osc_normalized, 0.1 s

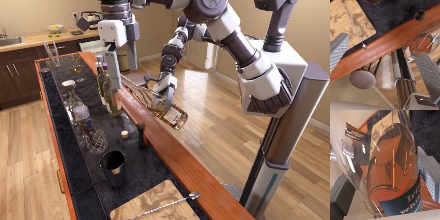R 443 228 210, -5 91 -42, 69 -27 -67, 78. L 500 365 423, 0 0 -100, 0 -100 0, 104. Camera 288 809 647, 19 -79 -59, -98 -22 -2

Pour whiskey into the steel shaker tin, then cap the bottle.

[-0.079, 0.087, -0.062, 0.001, 0.094, 0.059, -0.32, 0.000, 0.000, 0.000, 0.000, 0.000, 0.000, -1.00]
